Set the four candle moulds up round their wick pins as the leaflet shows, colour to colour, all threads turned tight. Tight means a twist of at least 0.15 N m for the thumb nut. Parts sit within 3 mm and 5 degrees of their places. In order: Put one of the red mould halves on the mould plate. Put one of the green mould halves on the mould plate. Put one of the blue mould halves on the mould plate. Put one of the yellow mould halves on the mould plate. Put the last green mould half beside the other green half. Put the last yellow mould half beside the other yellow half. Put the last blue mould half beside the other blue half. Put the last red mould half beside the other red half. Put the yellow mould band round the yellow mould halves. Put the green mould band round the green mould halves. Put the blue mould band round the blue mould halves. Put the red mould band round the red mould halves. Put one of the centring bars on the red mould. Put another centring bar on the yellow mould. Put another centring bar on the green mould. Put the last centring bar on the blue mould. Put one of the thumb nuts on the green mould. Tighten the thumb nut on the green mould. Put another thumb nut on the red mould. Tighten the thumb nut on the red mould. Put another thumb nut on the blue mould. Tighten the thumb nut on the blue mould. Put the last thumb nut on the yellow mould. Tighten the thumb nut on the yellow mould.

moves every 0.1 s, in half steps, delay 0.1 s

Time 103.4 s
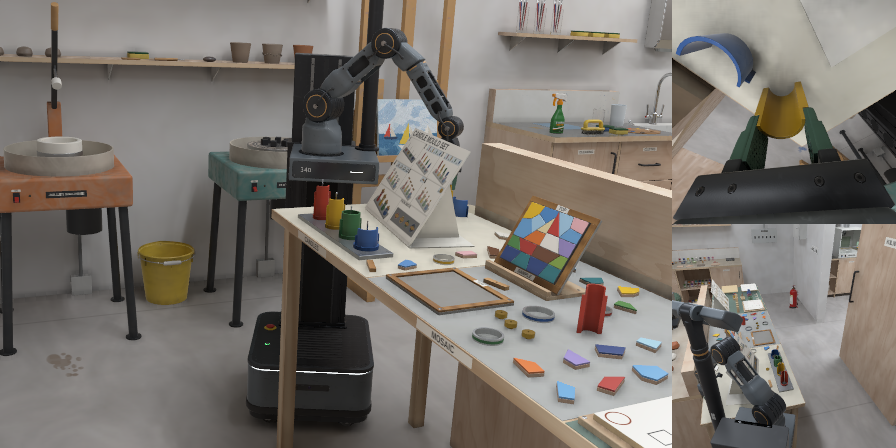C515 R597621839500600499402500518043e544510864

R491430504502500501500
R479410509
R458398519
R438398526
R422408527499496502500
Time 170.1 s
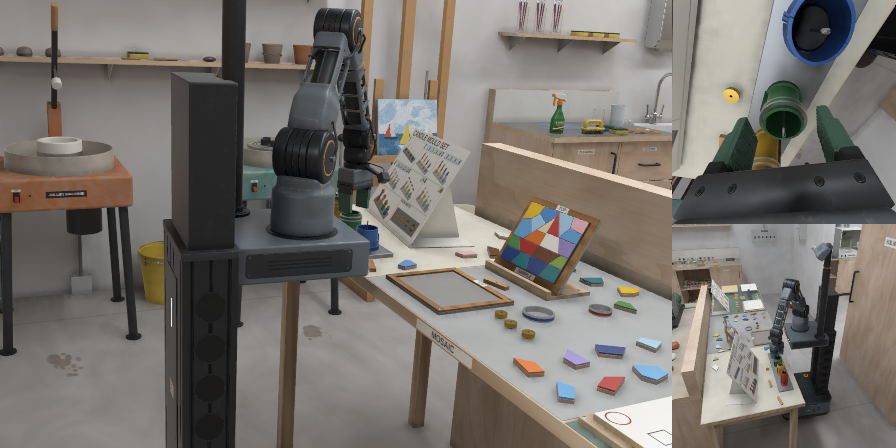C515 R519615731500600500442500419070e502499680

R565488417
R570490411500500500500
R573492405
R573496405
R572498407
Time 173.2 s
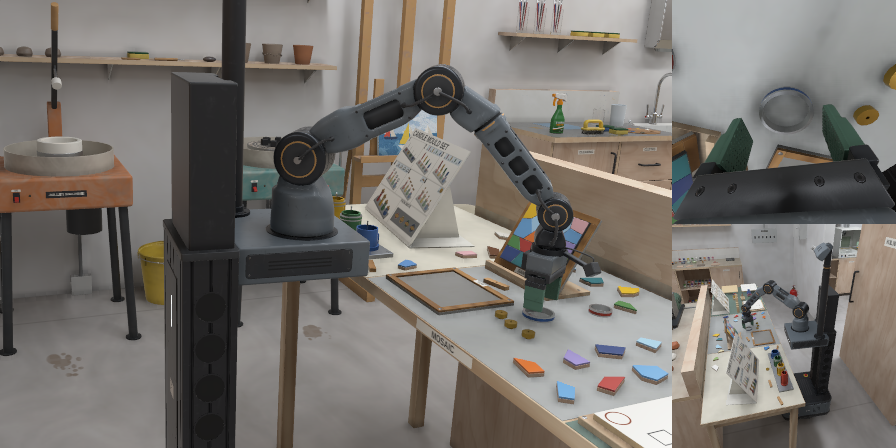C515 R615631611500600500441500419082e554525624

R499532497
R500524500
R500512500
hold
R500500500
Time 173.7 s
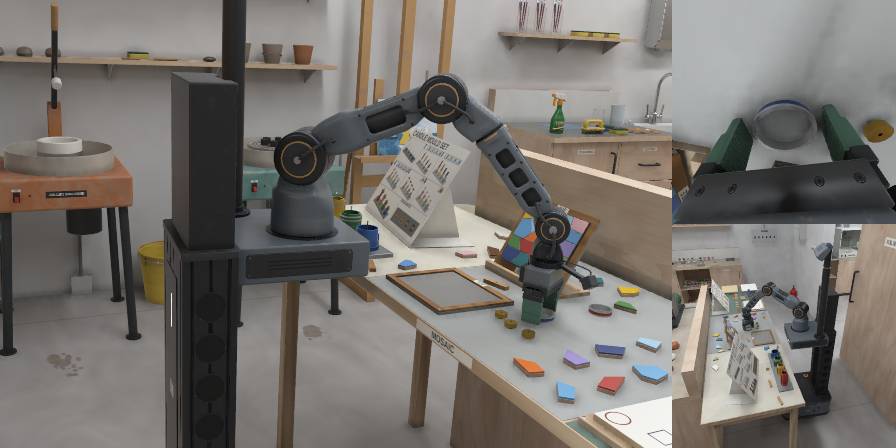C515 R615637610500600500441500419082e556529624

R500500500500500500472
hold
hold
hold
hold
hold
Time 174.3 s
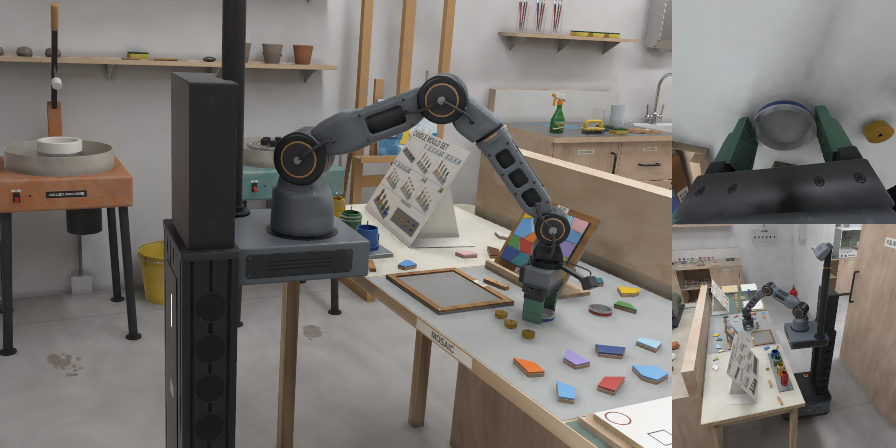C515 R615638610500600500441500419065e556529624

hold
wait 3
R503480499
R503462499
R491462509
R476472524
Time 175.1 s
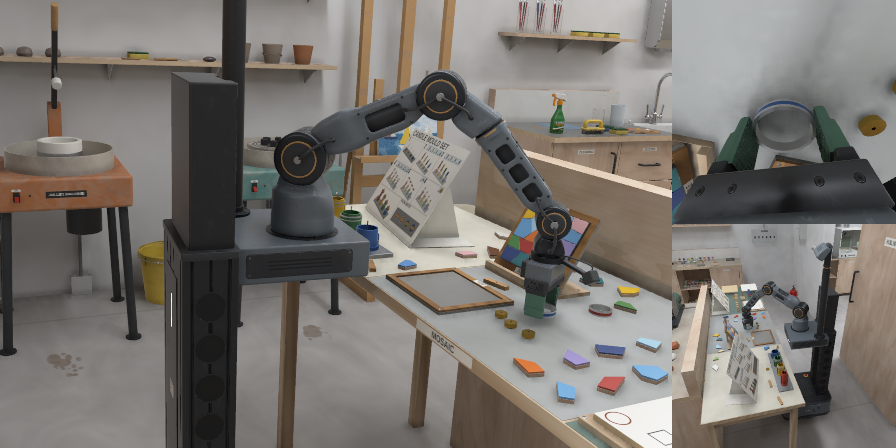C515 R615634610501600500441500419064e554527624

R459474546
R443472565
R429472578
R422472583
R420472586
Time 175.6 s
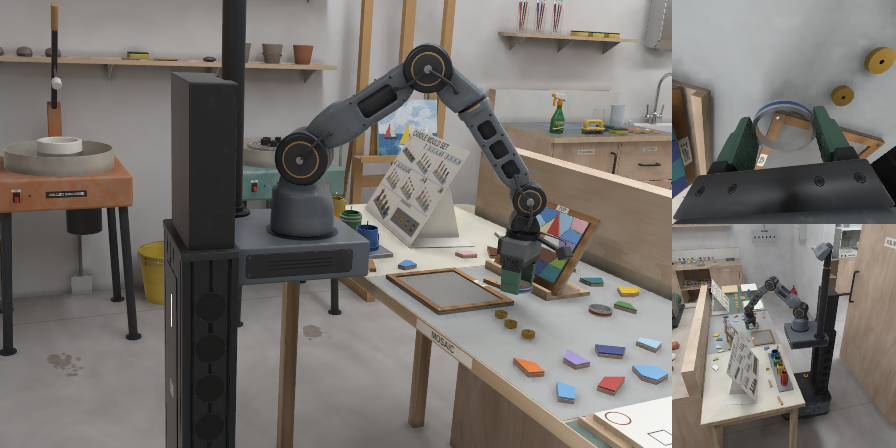C515 R603626624501600499441500419064e546513632

R419472588
R416472589
R417472587
R417472587
R418472586
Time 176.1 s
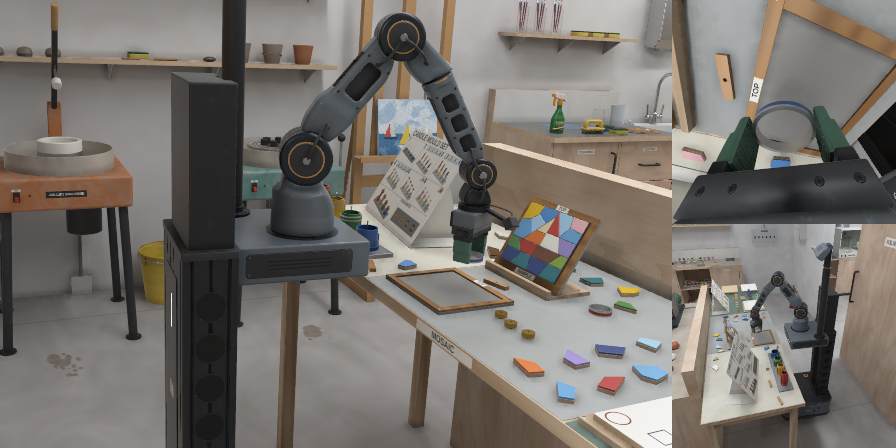C515 R580618649501600499442500419064e531500644

R418472586
R420470586
R419472588501500503500
R420476591
R423482593
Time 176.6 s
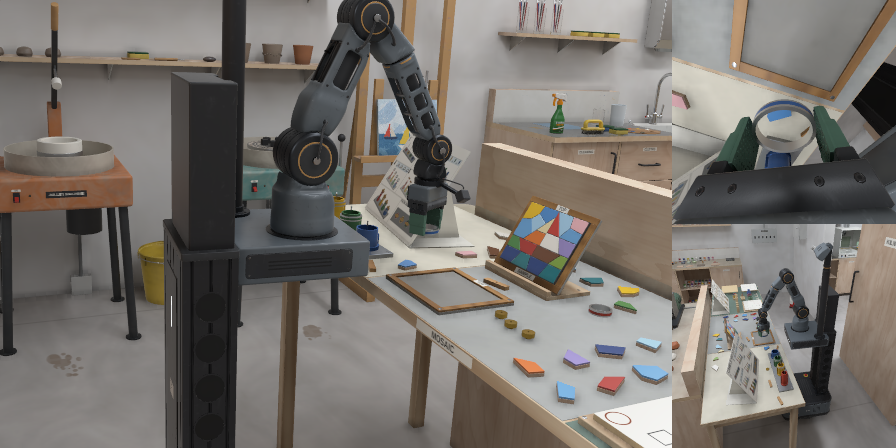C515 R557611673501600500441500419064e514492652

R424488596
R425496598
R428504597
R437524584
R450542568
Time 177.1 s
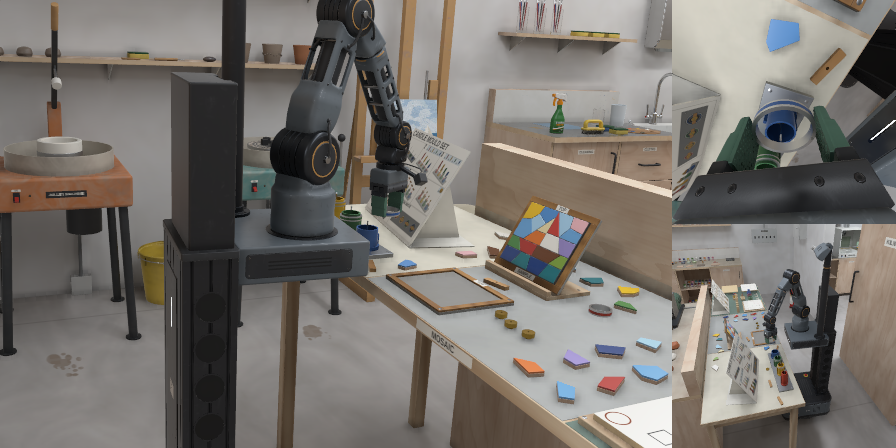C515 R536608699500600500441500419064e504491660

R471548541
R489544517
R498526504
R502508501500500500500
hold
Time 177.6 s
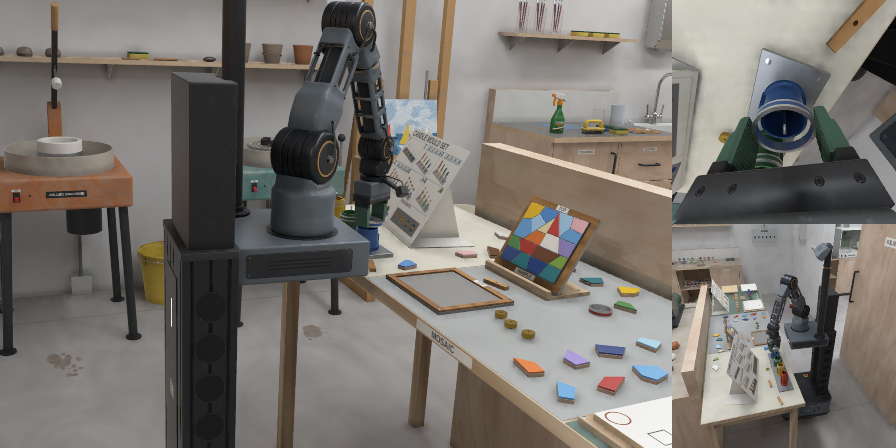C515 R529619708500600500441500419064e507496672

hold
R499500502
R496504503
R494508506
R494508506
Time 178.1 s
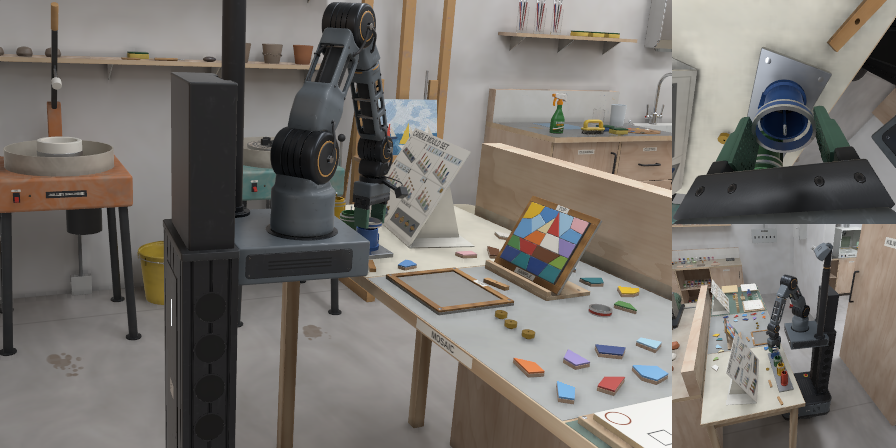C515 R529620709500600500441500419064e507497672

R495508504
R499510502
R500510500
R500510500
R500512500
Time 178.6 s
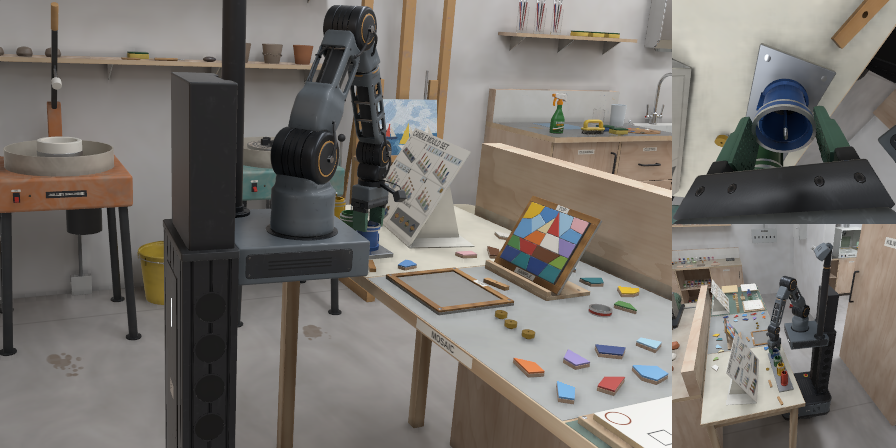C515 R528622710500600500441500419064e508498675

R500512500
R500510500
R501510498
R501510498
R500508500
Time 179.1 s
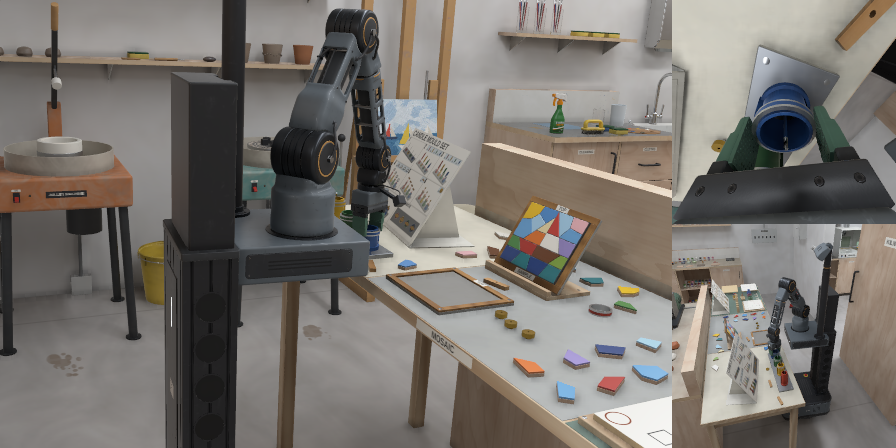C515 R528625710500600500442500419064e509500677

hold
hold
R498502499500500500512
hold
hold
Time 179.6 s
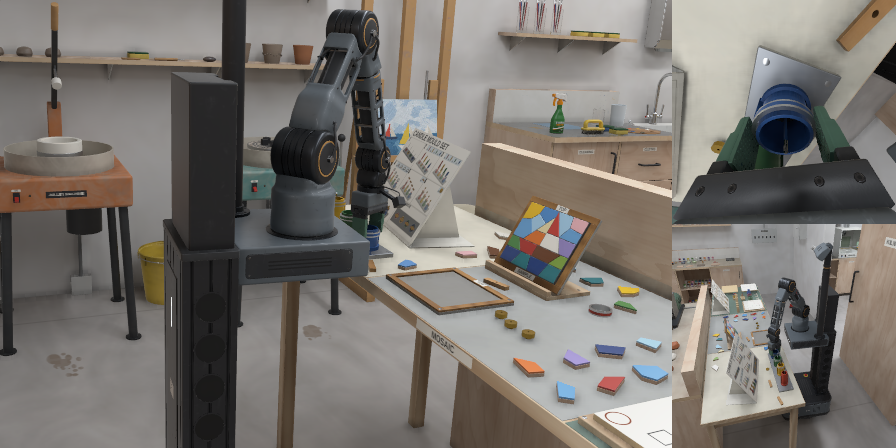C515 R528626710500600501441501419064e509500678

R500502500
hold
hold
R500496500
R499480502
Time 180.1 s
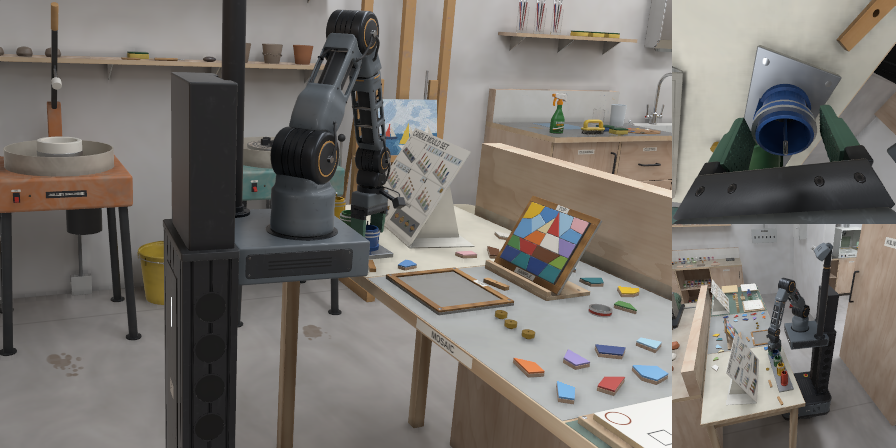C515 R528626710500600500441500419076e510500678

R499464502
R508462489
R520470470500500500488
R536472449
R548472431
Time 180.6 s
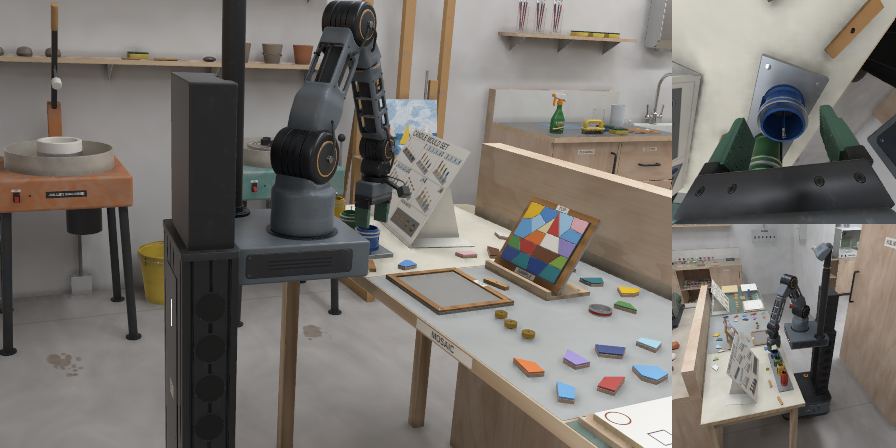C515 R531618706500600500442500419076e507496671

R560470414
R564470405
R564470398
R559472398497498501500
R556474396
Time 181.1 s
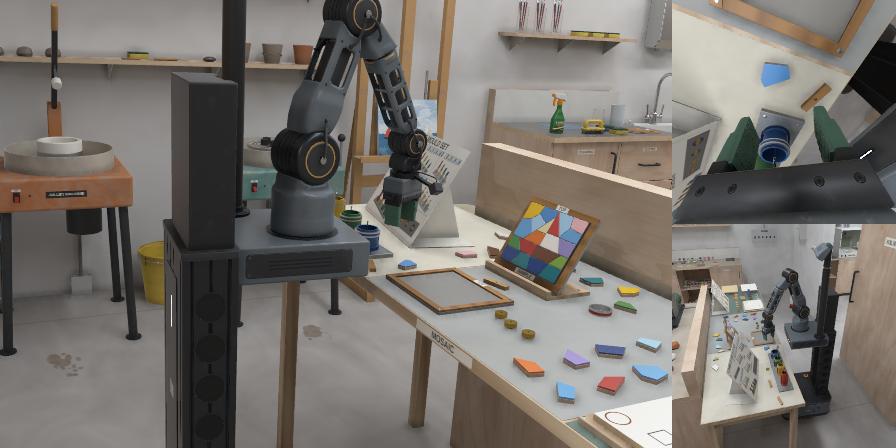C515 R547609680500600501442500419064e508490654

R553476392498498499500
R544478388
R536480386498498499500
R527482381
R519484379498498499500
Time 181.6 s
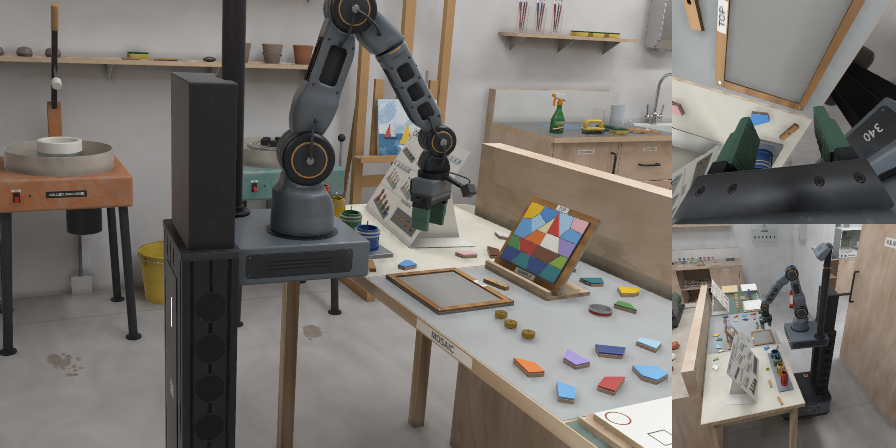C515 R559603650500600500443500418064e506488642

R512486380500496500500
R509486378
R509486378498498499500
R509486378
R508486379
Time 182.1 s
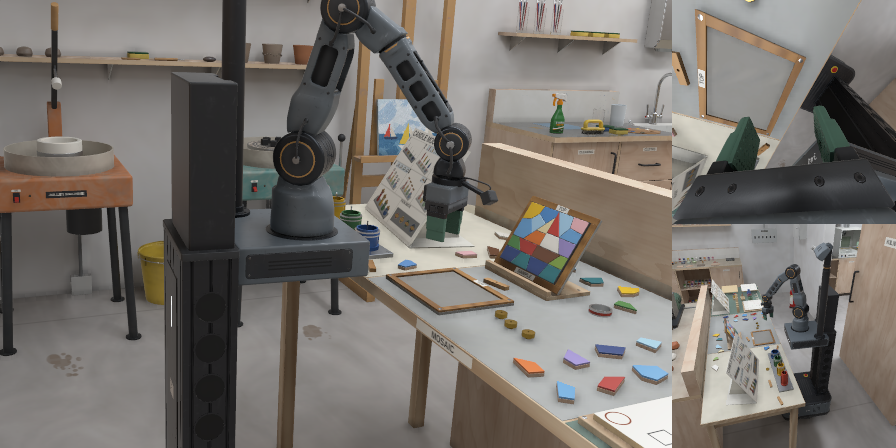C515 R562599619500600501445501417064e506488634

R509486378497498501500
R510486376
R509488380498498499500
R509490389
R508492404
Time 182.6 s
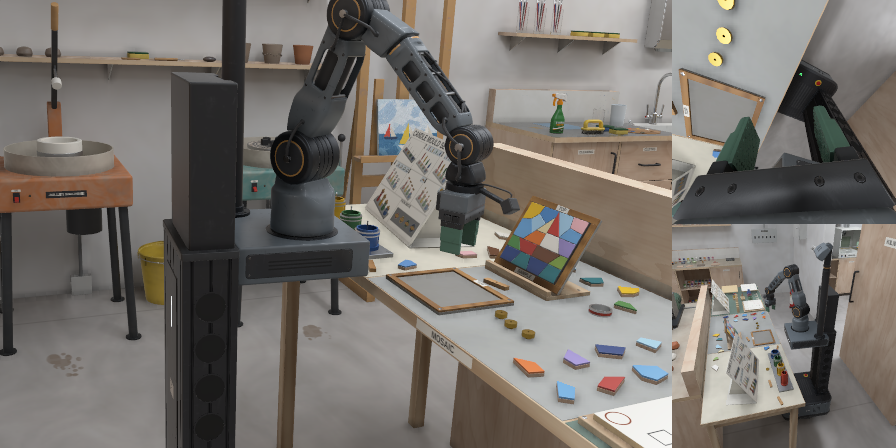C515 R564595586500600501446501416064e511491623

R505498430
R504502454
R503502477
hold
hold
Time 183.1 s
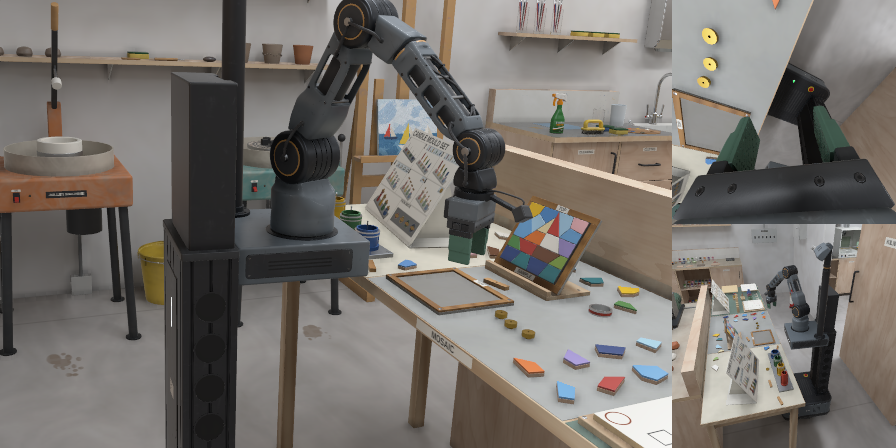C515 R565595569500600500446500416064e514495615

hold
B502500504
B507500516
B514500532
R503500504 B521501547
R503500504 B526501557
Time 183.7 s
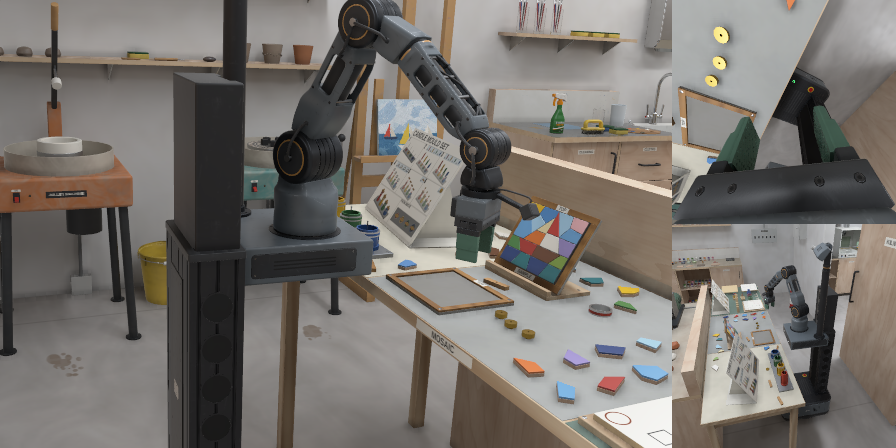C515 R569594573500600500449500414064e518495618

B530502565
R502500501 B532502569
B532502569
B531502565
B528502560
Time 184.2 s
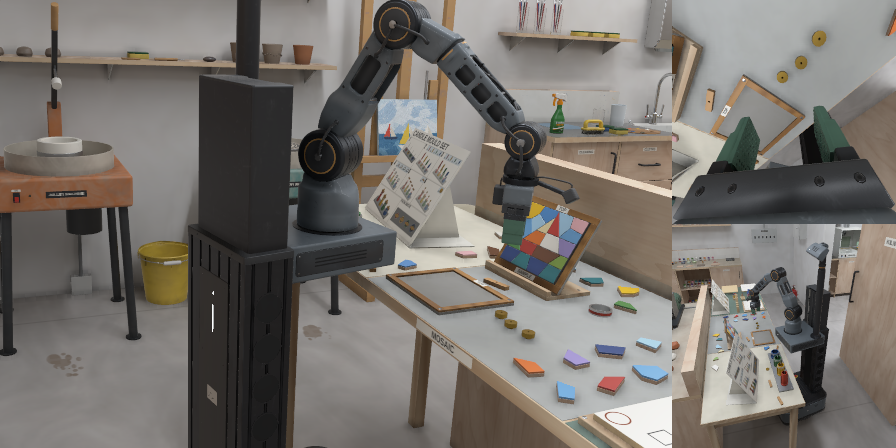C515 R594595605500600500470500404064e535495637

B524501551
B518501537
B510501522
R497500496 B504500509
hold
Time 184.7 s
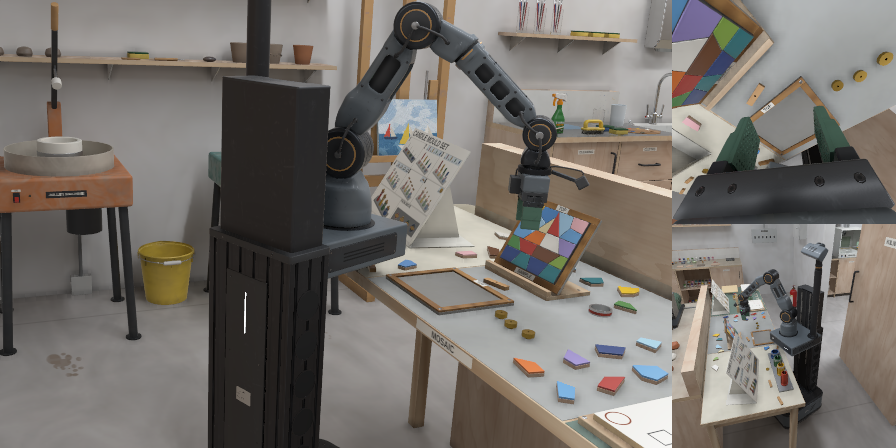C515 R609595634500600500489500401064e544495652

hold
hold
R503502499
R514510494
R533522488
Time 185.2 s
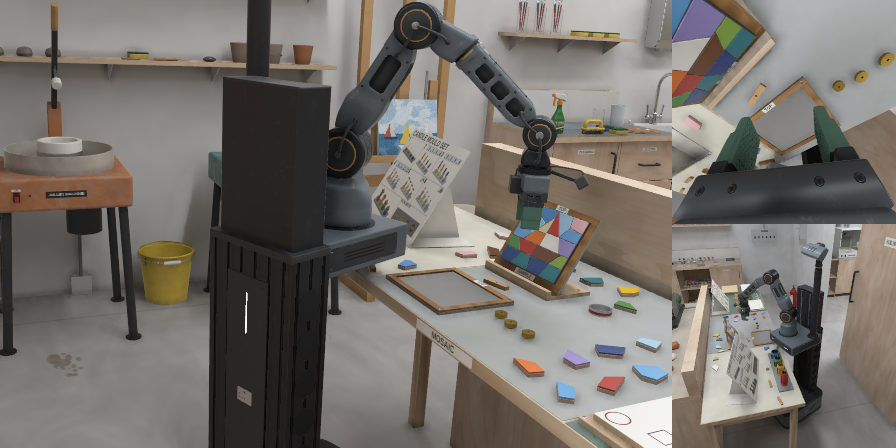C515 R609595635500600500490500401064e544495652

R556536480
R573548473
R585558468
R591566465
R592574468
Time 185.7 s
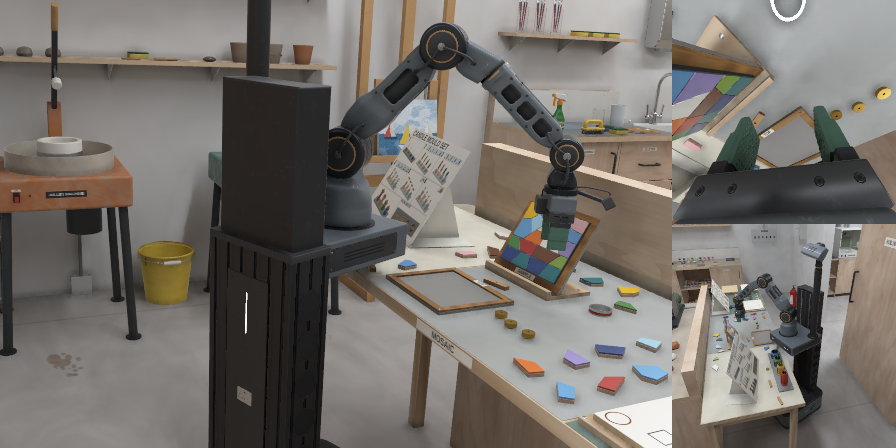C515 R623604630500600500490500400064e560506647

R588578470
R579576474
R568568479
R546554486
R524540493
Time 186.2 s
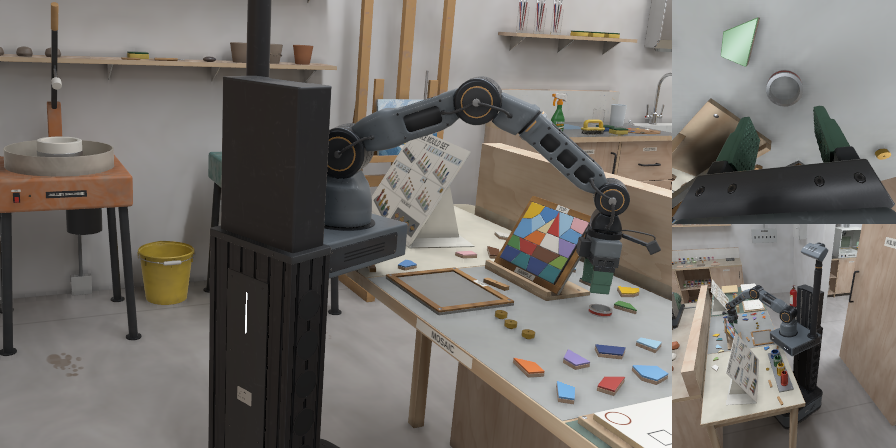C515 R648625621499600500490500401064e578533642

R511520497
hold
hold
R500500500
R500502500
R498514499
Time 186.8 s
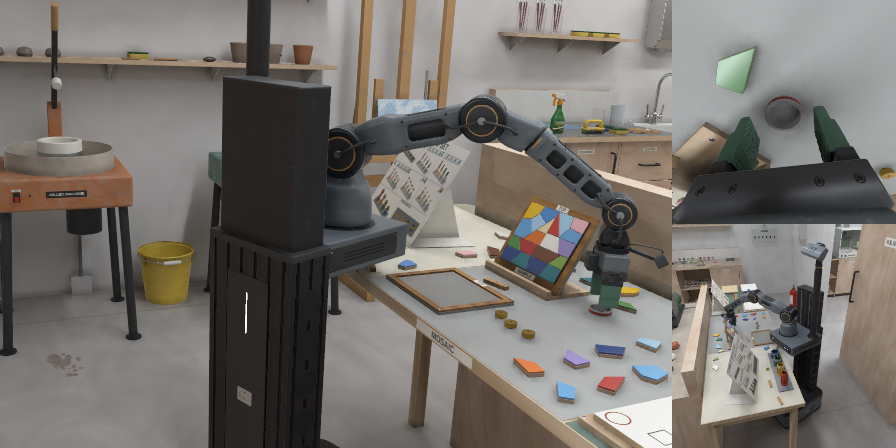C515 R651631620500600500490500401064e581540641

R497526501
R497532501
R499528502500500500472
R500516500
hold
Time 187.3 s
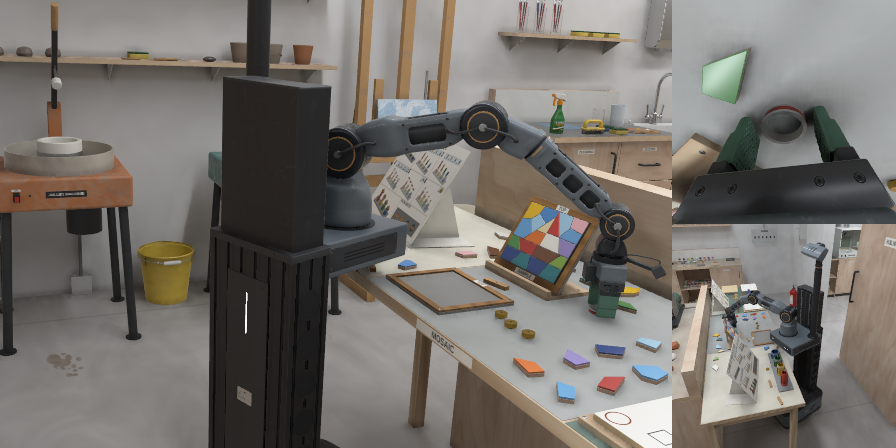C515 R651636620500600500490500401064e582544641

hold
hold
R500500500
hold
hold
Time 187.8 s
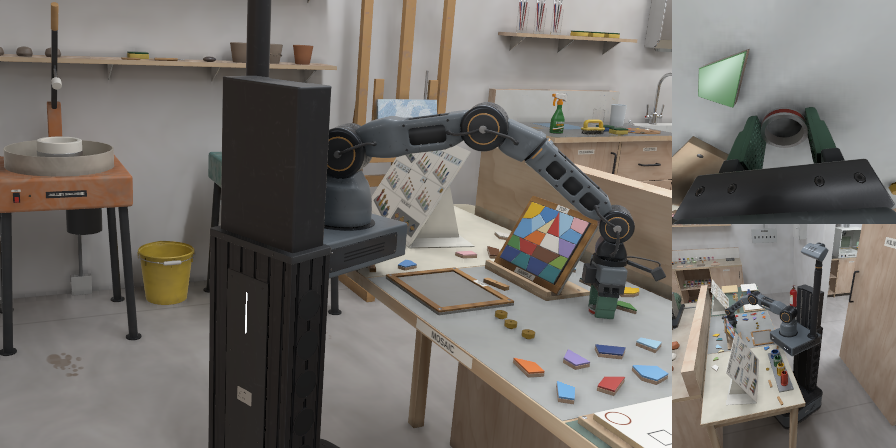C515 R651637620500600500490500401047e582544641

hold
R500482500
R500458500
R496430503
R486410509
R464404521
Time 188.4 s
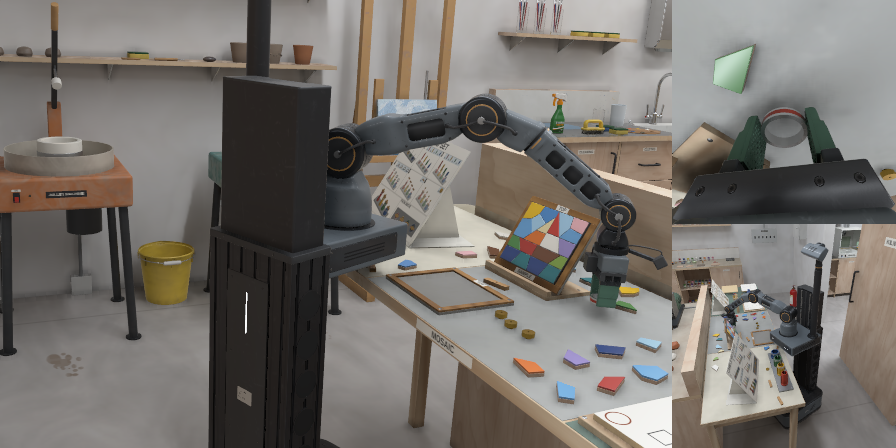C515 R651629620500600500490500401047e580538641

R441408539
R428420554502502501500
R419434563502504501500
R415448570501504503500
R414456576499504502500
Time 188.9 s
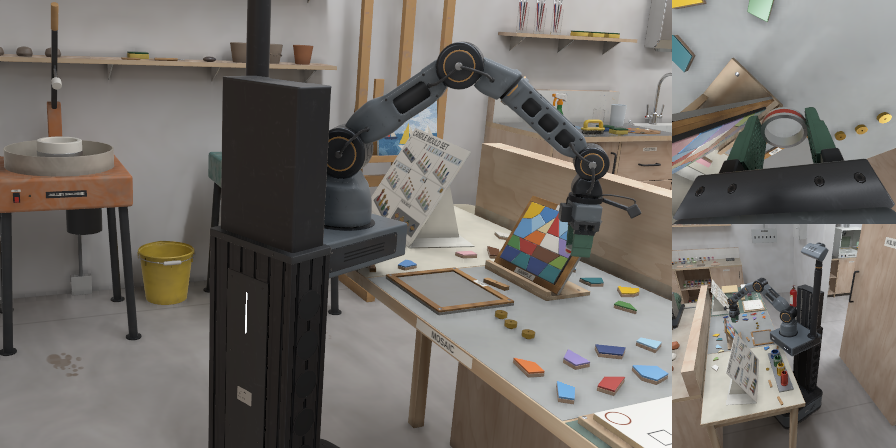C515 R637607630501600500489500401047e565511648

R414464581499504502500
R415470584501504503500
R416476585501506503500
R417480587502506501500
R418484590502506501500
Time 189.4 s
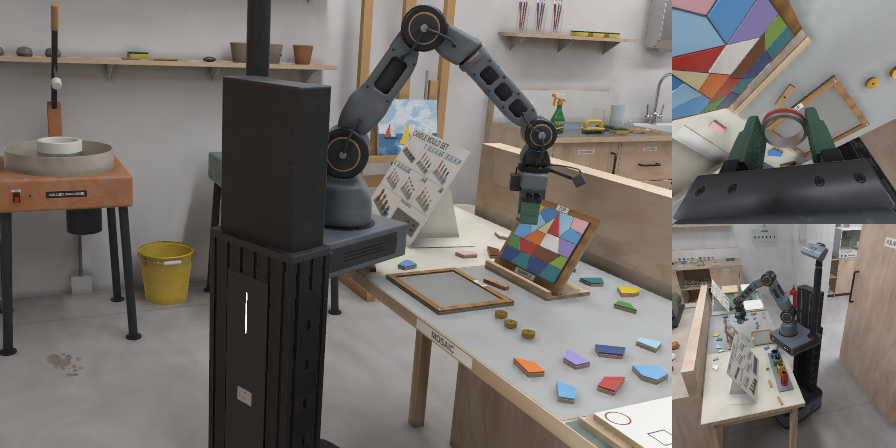C515 R614597652501600500485500401047e545495659

R418486590
R420488591501504503500
R420490591501506503500
R420492591502506501500
R421492594500506500500
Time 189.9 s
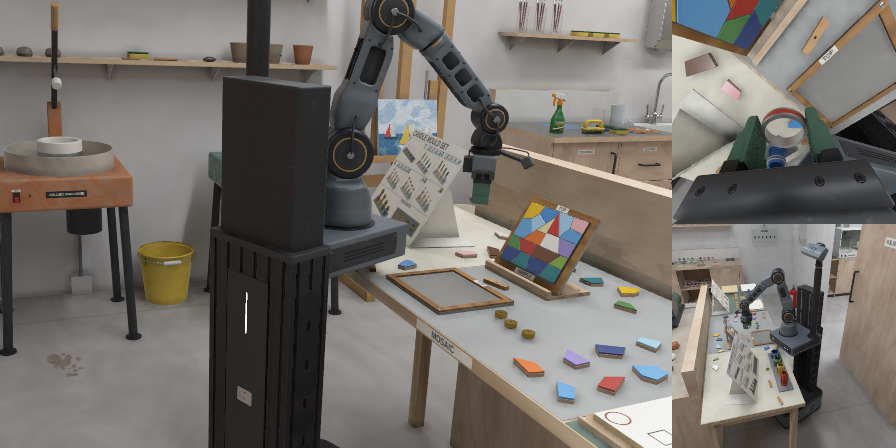C515 R589592679500600500480500402047e526488665

R421494594499506502500
R422496592501506503500
R421498594
R421498594502504501500
R421500594502506501500
